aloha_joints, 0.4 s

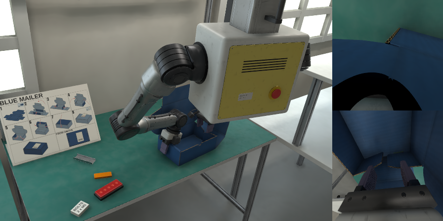R joints 66 30 -117 99 58 -58 -24, 402 -132 892, 1 1 -100, 95 30 1, 60. L joints 29 21 -78 91 33 -97 87, 336 107 837, -10 30 -95, 29 -90 -31, 25. Torso joints 542. Base. Camera -767 589 1733, 80 -34 -49, -35 -93 7
[0.513, 0.373, -1.358, 1.585, 0.574, -1.693, 1.518, 0.27, 1.152, 0.520, -2.036, 1.731, 1.018, -1.008, -0.417, 0.63, 0.542, 0.000, 0.000, 0.000]

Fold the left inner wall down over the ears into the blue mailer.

[0.508, 0.366, -1.368, 1.551, 0.569, -1.692, 1.513, 0.43, 1.147, 0.518, -2.040, 1.728, 1.019, -1.007, -0.418, 0.64, 0.541, 0.000, 0.000, 0.000]
